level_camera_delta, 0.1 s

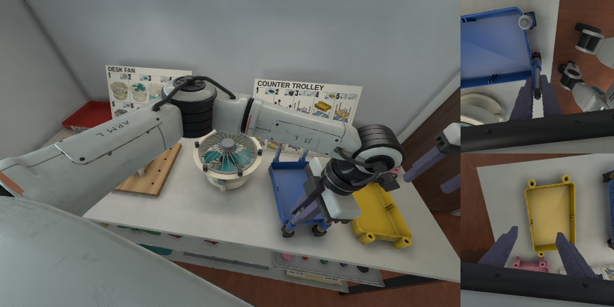R 530 401 259, -1 100 0, -92 0 39, 75. L 178 454 189, -18 98 0, 3 1 -100, 15. Base. Head 23 48. Camera 599, 0 74 67, 100 0 0

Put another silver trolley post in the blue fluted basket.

R500500500 L500509500500500500485 B500500500
